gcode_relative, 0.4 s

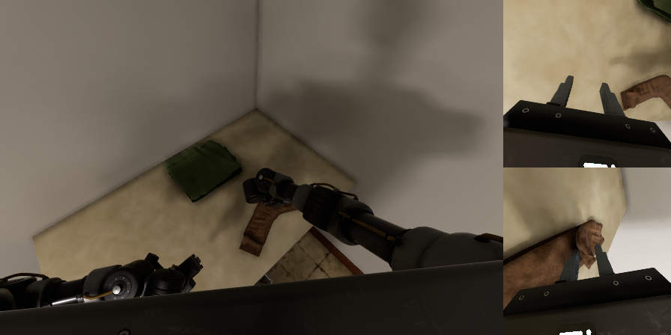R 500 -206 838, 11 -77 -63, 8 -62 78, 29. L 255 178 911, 38 0 -93, 53 -82 22, 51. Base. Head -5 55. Camera 122 -7 1628, 57 -5 -82, -9 -100 0

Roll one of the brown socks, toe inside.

T1 G91 G1 X-3.2 Y21.8 Z18.3 A6.7 B1.1 C0.1 S32.2
